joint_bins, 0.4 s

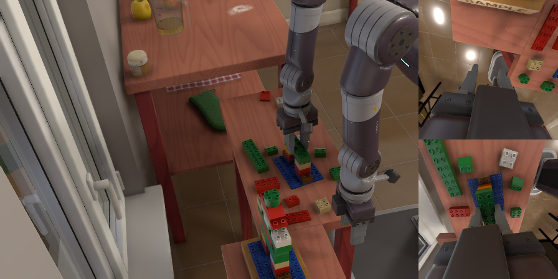R joints -31 53 30 87 0 10 111, 381 3 850, 0 0 -100, -99 -17 0, 30. L joints 21 50 34 100 1 -4 -21, 340 297 842, 0 0 -100, 3 -100 0, 45. Torso joints 830. Base. Camera 656 958 1759, -3 -75 -65, -98 15 -12

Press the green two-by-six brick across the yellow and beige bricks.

128 135 128 122 128 126 128 55 128 128 128 128 128 129 128 122 128 128 128 128
